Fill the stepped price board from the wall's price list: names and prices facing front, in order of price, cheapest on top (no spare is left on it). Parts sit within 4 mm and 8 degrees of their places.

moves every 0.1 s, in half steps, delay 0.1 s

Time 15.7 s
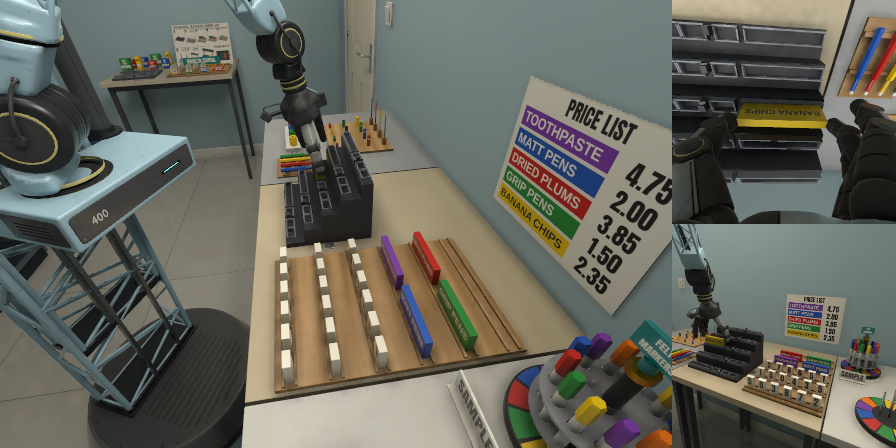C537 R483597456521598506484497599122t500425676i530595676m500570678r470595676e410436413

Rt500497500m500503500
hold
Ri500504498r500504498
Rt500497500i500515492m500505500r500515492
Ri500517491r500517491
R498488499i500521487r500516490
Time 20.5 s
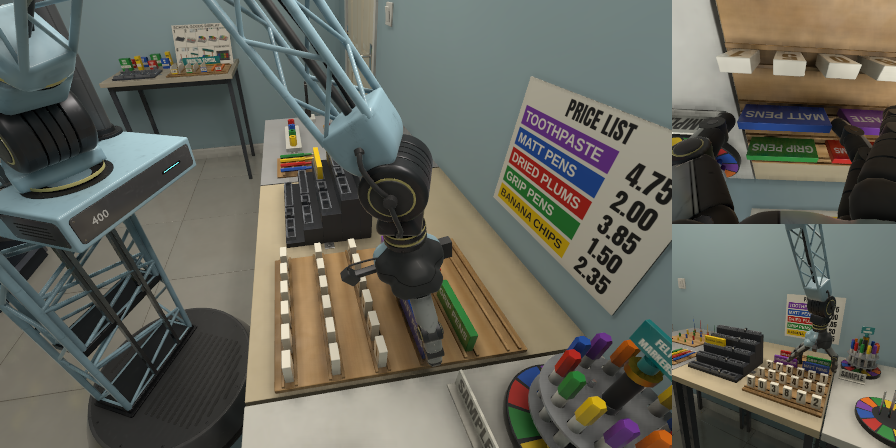C537 R530618339520598503485500599133t500421676i530624657m500577678r470625657e441463352

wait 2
Rt500502500m500499500
Rt500505500m500495500
Rt500505500
Rt500504500m500495500
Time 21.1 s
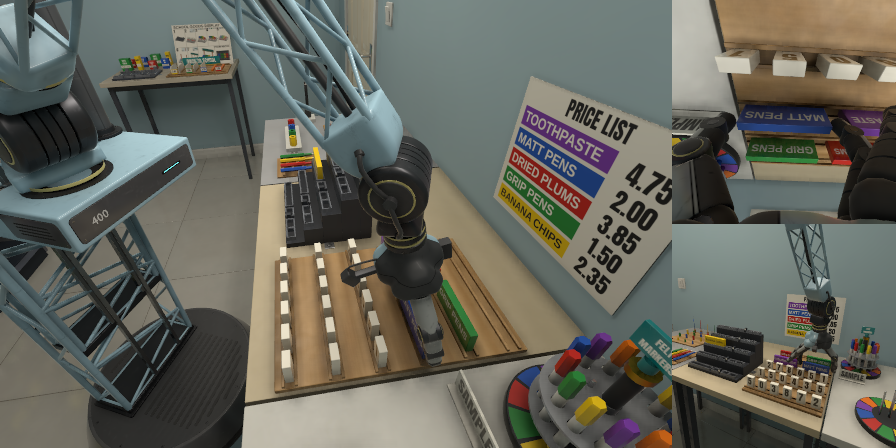C537 R530618339520598503485500599130t500422676i530624657m500575678r470625657e441463352

Rm500495500
Rt500502500m500495500
Rt500498500m500499500
Rt500503501i500498502m500493501r500497502
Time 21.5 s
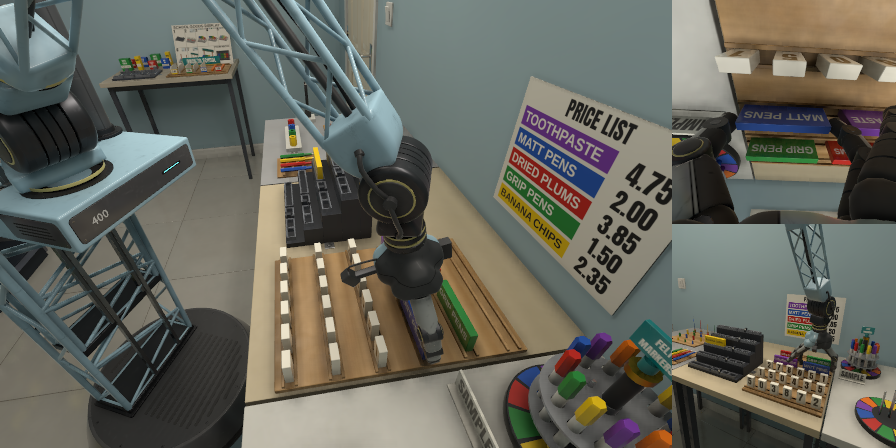C537 R530618339520598503485500599122t500425676i530624657m500570678r470625657e441463352

Rt500509502i500493506m500486502r500493506
Rt500513502m500481501r500493506
R498498499i500492506r500492506
R500488500t500514501i500492506m500481500r500492506
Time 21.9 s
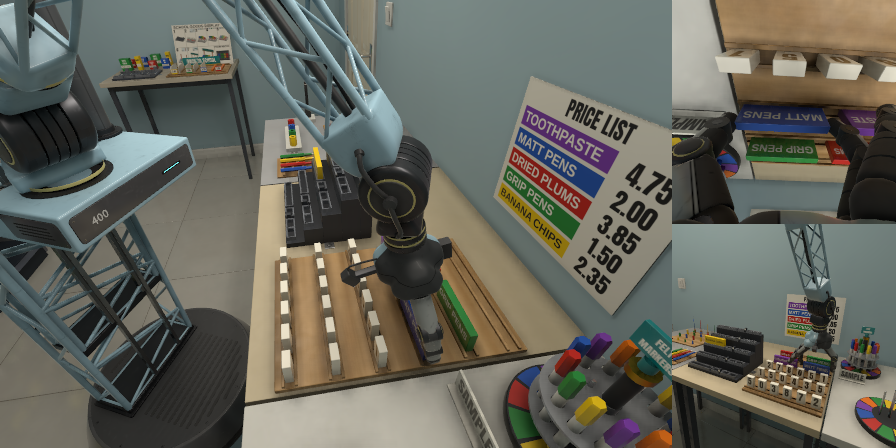C537 R530618339521598503485500599119t500426676i530619662m500568678r470619662e441463352

R499472502i500492506r500492506
R493446512i500492505m500481501r500492505e474466523
R486426527i500492505m500480501r500492505
R477420548i500492505r500492505
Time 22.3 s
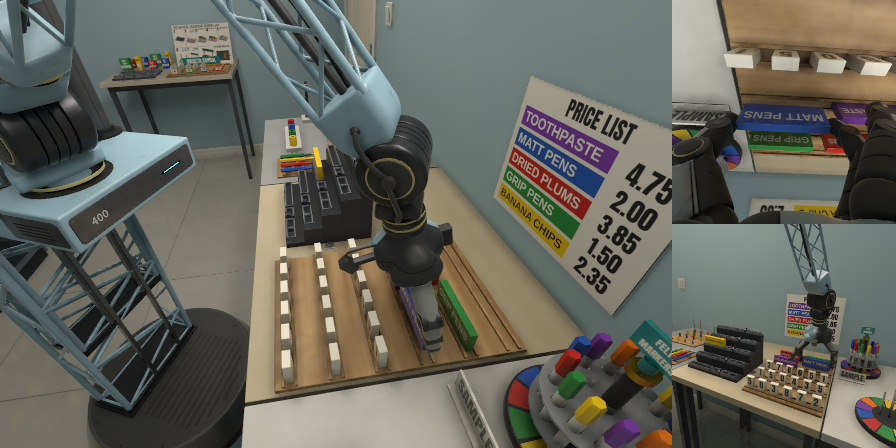C537 R530610341521598503485500599118t500427676i530609669m500569678r470609669e438460354

R468426564i500492505r500492505
R461436576i500492504r500492504
R458446584
R458452586i500496502r500495502
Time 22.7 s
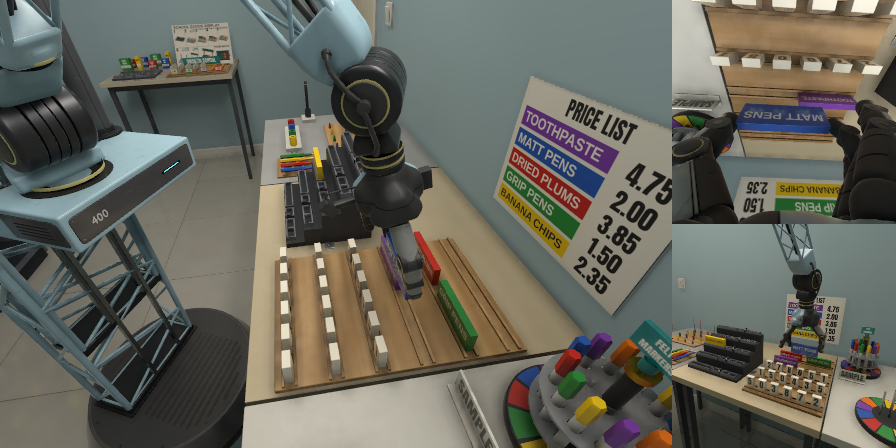C537 R522595355521598503485500599118t500427676i530599674m500569678r470599674e427448364

R458454586i500496502m500479501r500496502
R457454588
R457456588
R460460590
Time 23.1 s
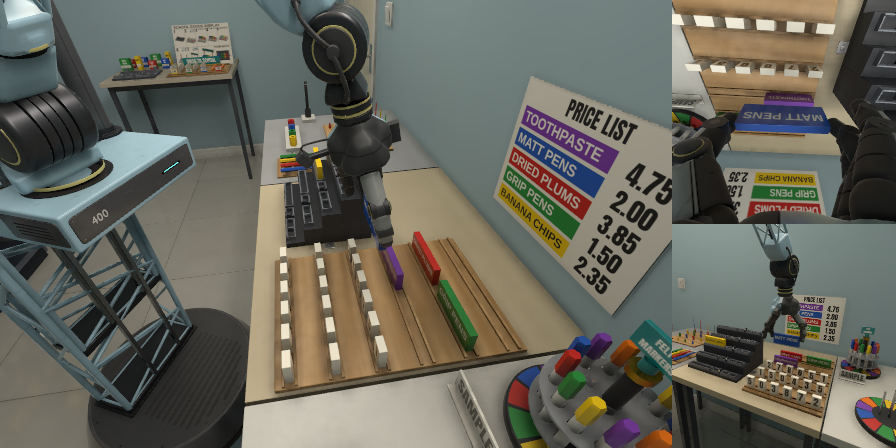C537 R513585374521598503485501599118t500427676i530595676m500569678r470595676e415439376

R463468593
R467476598
R470482601
R474490602
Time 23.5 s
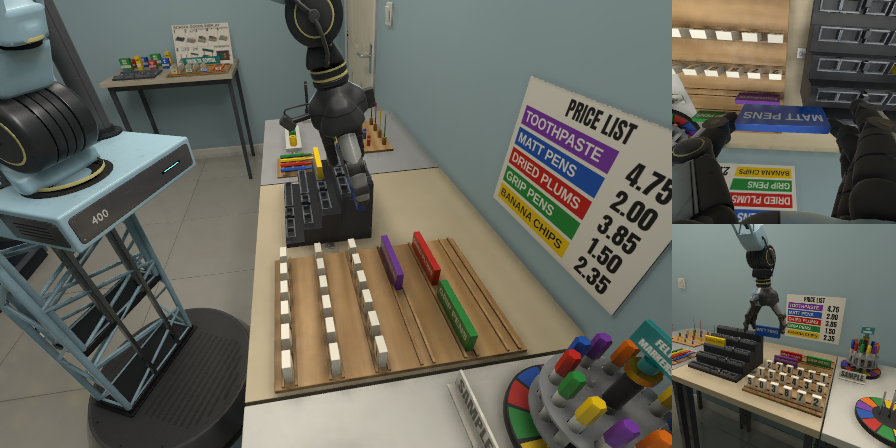C537 R505578395521598503485500599118t500427676i530595677m500569678r470594676e405433386

R477498604
R482504605
R484506605
R483508603
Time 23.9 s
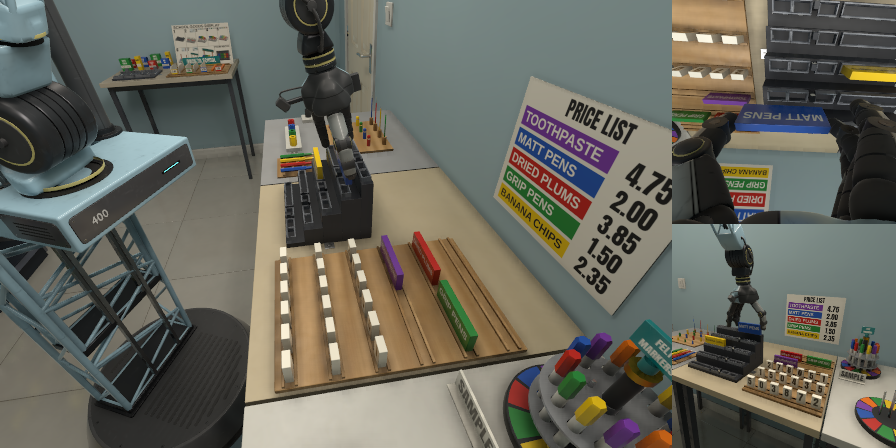C537 R500578418521598503485501599118t500427676i530595677m500569678r470594676e403432394

R483510606
R483510606e511506544
R484510602
R485508595
